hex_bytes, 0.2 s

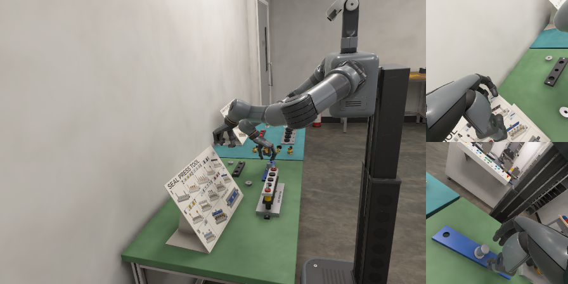R 243 627 1458, 0 100 0, 91 0 -41, 38, tips 17 20 123, 26 74 125, 6 74 125, -13 40 67. L 13 457 1231, 0 100 -1, 78 0 -62, 23, tips 17 -19 108, 26 -74 109, 6 -44 75, -13 -41 67. Base. Camera 721, -3 33 94, 100 10 0

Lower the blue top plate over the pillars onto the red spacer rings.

8028098318008008009A8800800800800800800800800800800800800800800800800800800C17800800800800800800800800800800800800800800800
